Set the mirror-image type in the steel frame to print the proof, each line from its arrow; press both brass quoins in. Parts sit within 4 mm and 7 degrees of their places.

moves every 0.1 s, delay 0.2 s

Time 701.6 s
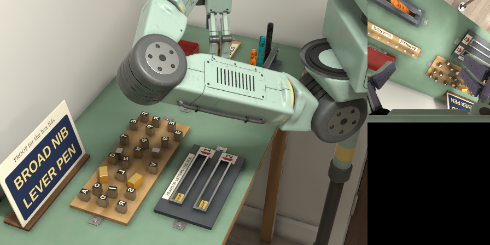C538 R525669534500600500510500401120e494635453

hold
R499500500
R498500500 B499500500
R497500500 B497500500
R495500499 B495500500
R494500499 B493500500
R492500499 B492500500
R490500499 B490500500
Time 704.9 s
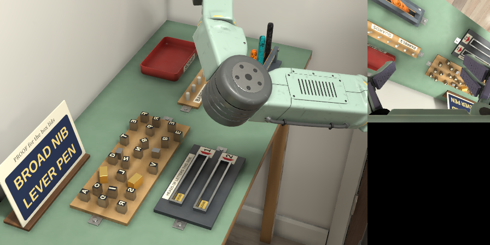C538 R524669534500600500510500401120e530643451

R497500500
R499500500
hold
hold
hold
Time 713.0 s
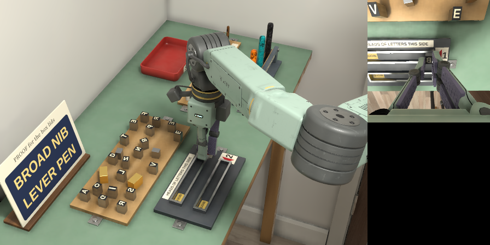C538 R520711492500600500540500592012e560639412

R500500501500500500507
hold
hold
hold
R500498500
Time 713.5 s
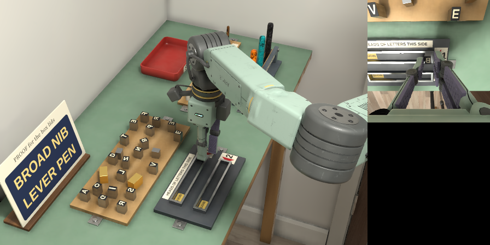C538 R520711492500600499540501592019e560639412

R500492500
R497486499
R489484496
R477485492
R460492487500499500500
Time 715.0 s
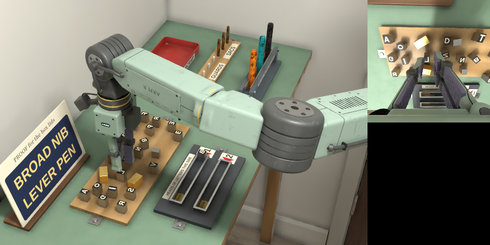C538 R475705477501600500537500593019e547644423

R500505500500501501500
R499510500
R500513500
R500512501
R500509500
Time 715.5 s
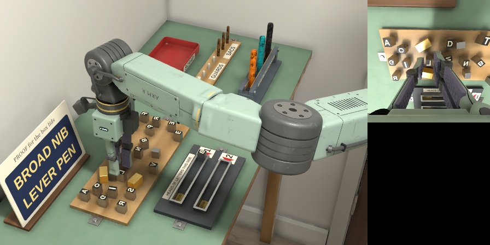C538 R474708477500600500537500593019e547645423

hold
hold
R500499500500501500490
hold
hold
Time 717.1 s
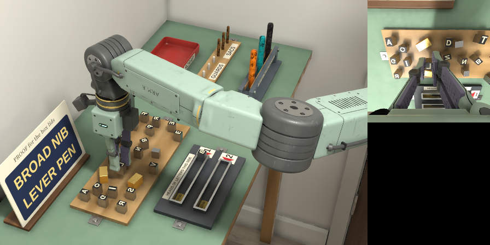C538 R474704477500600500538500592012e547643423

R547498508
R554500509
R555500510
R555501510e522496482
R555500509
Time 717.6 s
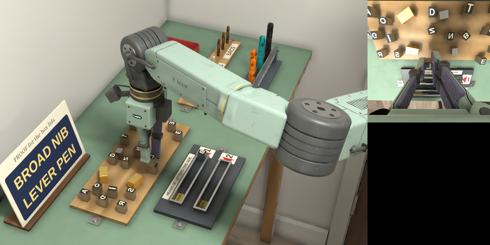C538 R493702480499600499538501592012e556639416

R555500509
R553500509e517503486
R542503508e508515488
R529507505e504516490
R515511503
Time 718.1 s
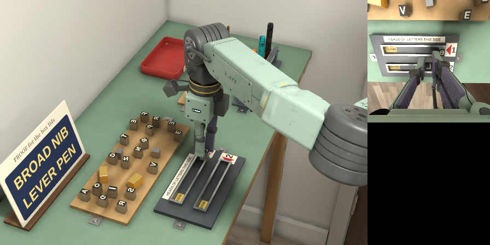C538 R520702485499600499538501592012e567637408

R505513503
R501509502
R500504501
hold
hold
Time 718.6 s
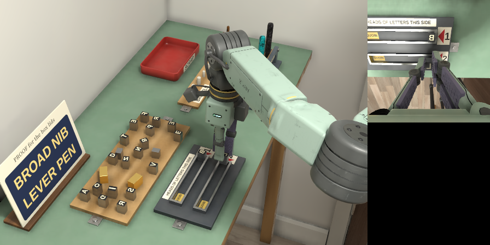C538 R528707487500600500538500592012e567642406

hold
R500502500
R500504501500499500500
R500505502
R500505501
R501506501
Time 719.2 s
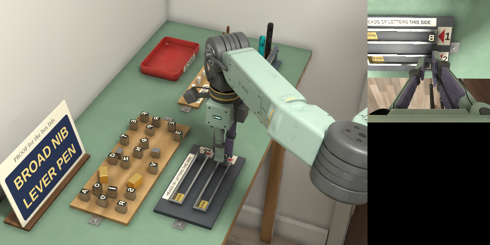C538 R528708487500600500538500593012e567642406

R501505501
R501503502
R501501502
hold
R500500501
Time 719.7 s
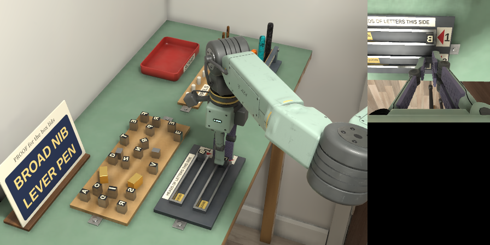C538 R529711488500600500537500593012e566643406

hold
hold
R500500501501500500506
hold
hold
hold
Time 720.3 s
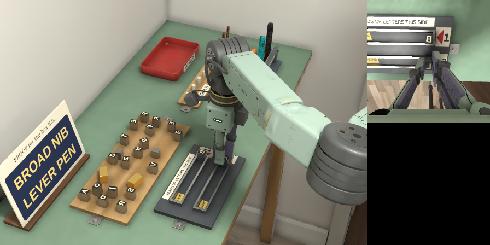C538 R529711488500600500538500593015e566643406

R500497500
R500490500
R498485501500496500505
R494483504500489500500
R488487510500478500500
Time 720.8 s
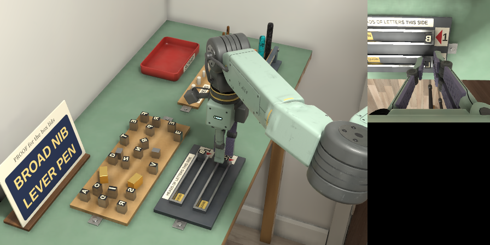C538 R529708489500600500537500593018e566642406

R481494515500466500500e484487518
R477499519500458500500e476501519
R476500520500455500500e476503519
R476500520500454500500e479496521
R476500519500455500500e479502520
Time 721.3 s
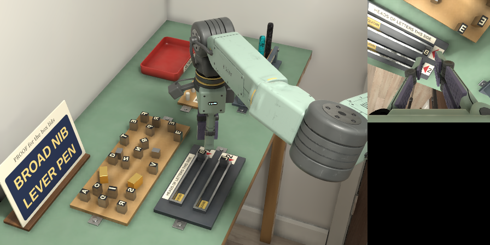C538 R519704496500600500477500597023e558638414

R476499520500455500500e479505520
R476500520500454500500e481500522
R479502517500459501500
R485504513500471501500
R491505507500482501500
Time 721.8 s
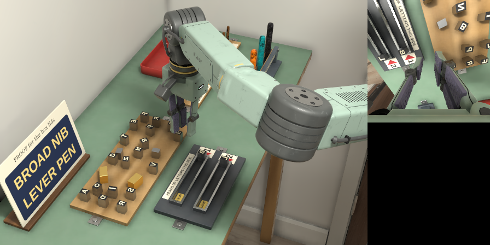C538 R508704505501600500418501558023e549638423

R496503503
hold
hold
hold
R500505500
R500509500
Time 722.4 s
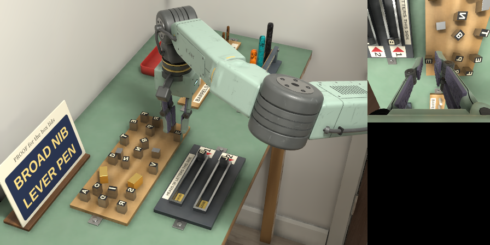C538 R505705508500600500408500539023e546636428

R500513500
R500513500
R500508500
R500503500500500500490
hold
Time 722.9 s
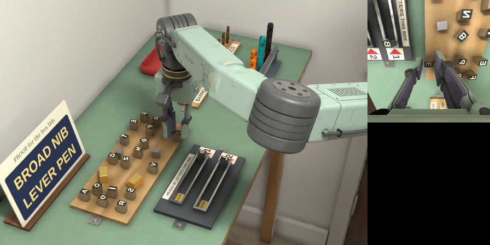C538 R505710508500600500408500539023e545638428

hold
hold
hold
hold
R500499500
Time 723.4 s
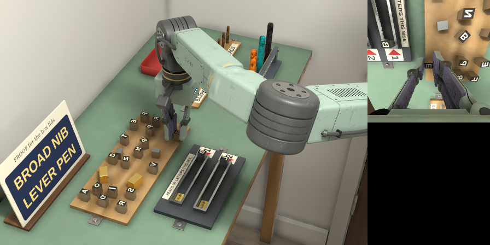C538 R505711508500600500408500539016e545639428

R500493500
R500486500
R500482500
R501483499500501500500
R502487497500508500500
R505492495500517499500
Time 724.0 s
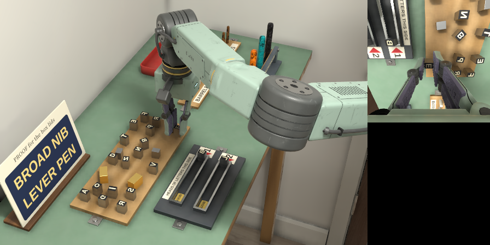C538 R505705508500600500408500539016e547636428

R509496491500531499500
R512499488499543499500
R513500486499549499500e505515486
R513500486498550499500e505516486
R513500485498551499500
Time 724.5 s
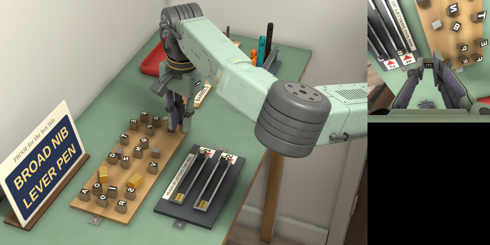C538 R508702504500600500431501572016e549638424

R514500486498550500500
R514500486499550500500
R514500485499550500500
R513500485498551500500
R513500486498550501500
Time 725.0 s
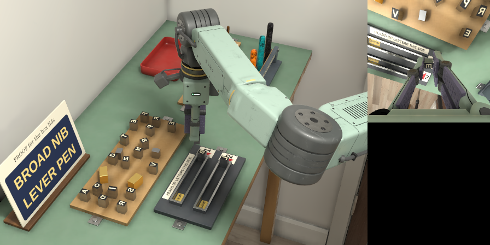C538 R515702497499600497512503599016e553645417

R513500486498550501500
R513500486499550501500
R513500486499550500500e515520483
R514500487499550501500
R513500487499550501500
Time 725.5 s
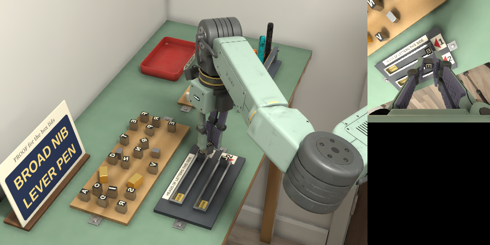C538 R522702490494600497585507552016e560651408

R513501486499549501500e522509484
R510503489500538501500e522501486
R507506493500525500500e515499491
R503511498500513500500
R501514501
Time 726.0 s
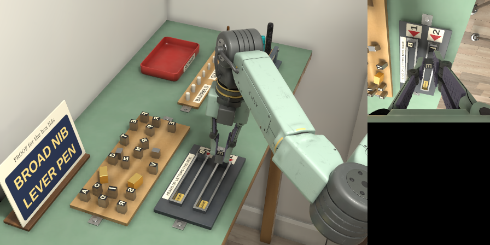C538 R528703483491600503596509473016e570658400

R500510502
R500503501500500500500
hold
hold
hold
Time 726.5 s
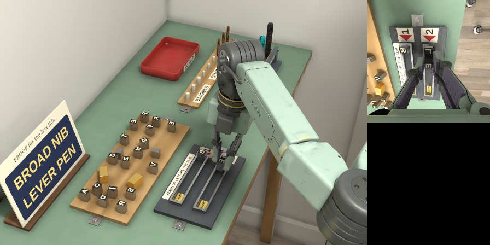C538 R529707483492600503592509462016e571660399

R500502501
R500504501500499500500
R500506501
R500506501
R500505501
R499504500
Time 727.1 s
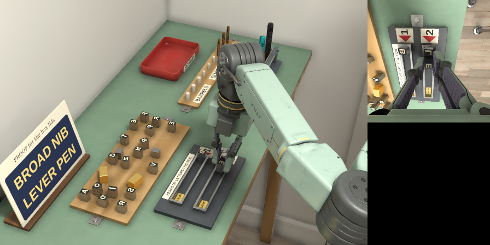C538 R529709483492600503592509462016e571660399

R499503500
hold
hold
hold
R500500500500500500510
R500500500500500500507
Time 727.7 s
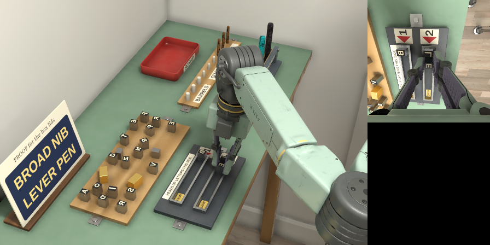C538 R529711483492600503592509462016e571661399

hold
R500500500
R500497500
R500490500
R494485500
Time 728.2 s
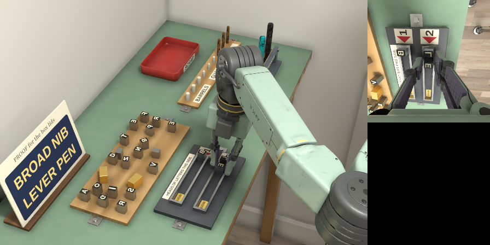C538 R529711483492600503592509462023e571661399

R484483499500499499500
R469488498499499498500
R451494497499498497500
R439499497499498497500
R435500496498497496500
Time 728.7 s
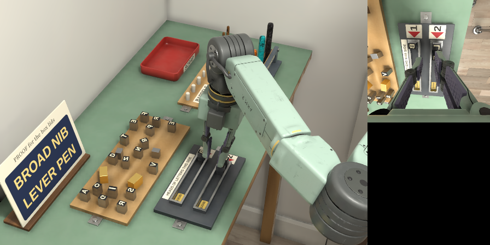C538 R520704483494600502593507463023e565657403

R444502496498498497500
R459505497499498498500
R475505498
R489503499
R497501500
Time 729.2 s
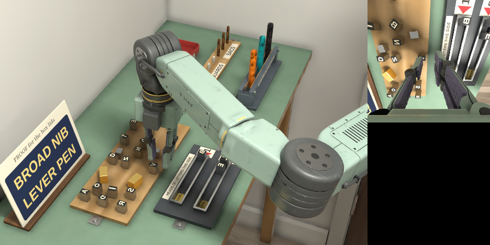C538 R494705481501600501594500467023e553656413

hold
hold
R500504500
R500509500
R500513500
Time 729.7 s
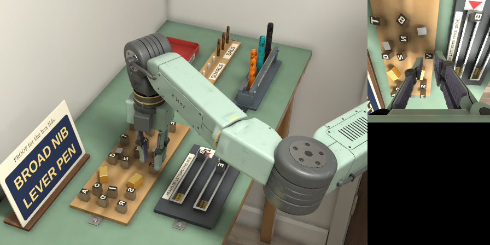C538 R492705481500600501594500467023e552657414

R500513500
R500508500
R500503500500501500490
hold
hold
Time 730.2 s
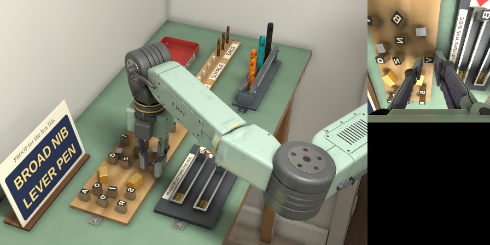C538 R492711481500600501594500467023e552659414

hold
hold
R500500500500500500496
R500499500
R500493500
